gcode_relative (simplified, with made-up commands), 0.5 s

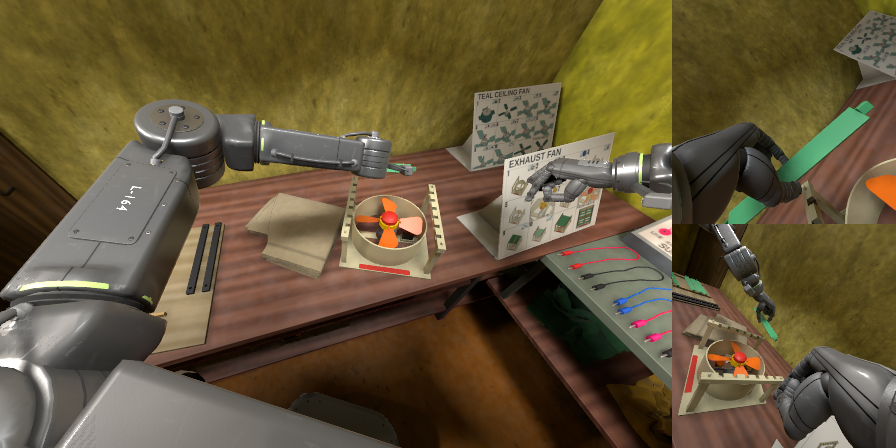R 580 -285 1082, 6 30 -95, 58 77 27, 0, tips 18 37 68, 15 40 104, 5 36 63, -8 34 56, -18 32 50. L 668 61 1042, 38 7 -92, -91 -14 -38, 14, tips 12 -21 105, 12 -57 105, 6 -37 54, -9 -35 48, -18 -35 44. Base. Head 14 49. Camera 131 18 1414, 64 16 -75, 24 -97 0

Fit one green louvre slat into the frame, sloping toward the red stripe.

T1 G91 G1 X0.2 Y-0.8 Z-0.2
T2 G91 G1 X31.1 Y-51.9 Z-58.3 A-0.5 B0.6 C-2.7 S0.0
